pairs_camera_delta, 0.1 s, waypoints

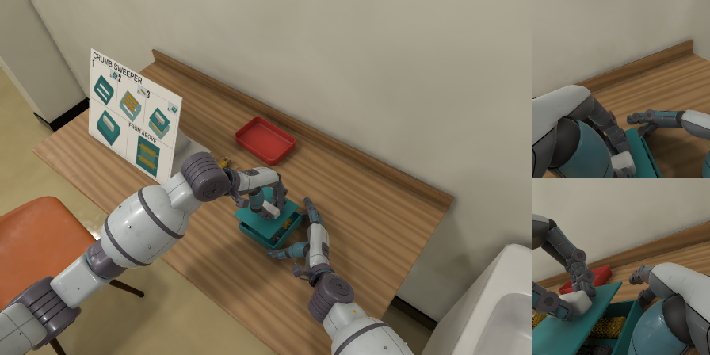R 55 150 1070, -63 -9 77, 56 -74 38, 119, tips 23 -11 151, 36 162 134, 6 130 153. L 17 83 1030, 28 70 66, -62 66 -43, 18, tips 21 -38 153, 31 -76 155, 6 -77 155. Camera 972, -8 -60 -80

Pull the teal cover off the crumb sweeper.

R: position x=+1 y=+2 z=+3 rotation rx=-0.4 ry=+0.0 rz=+1.0 thumb thumb_x=-2 thumb_y=+30 thumb_z=+4 index index_x=+0 index_y=+0 index_z=+0 middle middle_x=+0 middle_y=-27 middle_z=+1 | L: position x=-3 y=-6 z=-4 rotation rx=-0.1 ry=+0.4 rz=-0.3 grip=-15 thumb thumb_x=+4 thumb_y=-36 thumb_z=-15 index index_x=-1 index_y=+26 index_z=-11 middle middle_x=+1 middle_y=+13 middle_z=-6
